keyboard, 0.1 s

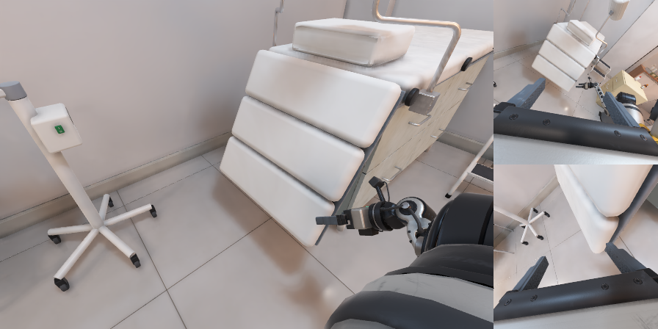R 253 530 427, -54 68 50, 84 34 43, 110. L -299 -16 114, 61 37 70, 79 -29 -54, 110. Camera 1007, 0 62 79, 100 0 0

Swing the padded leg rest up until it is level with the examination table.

R> d5 f18 w8 i1 e3 j1
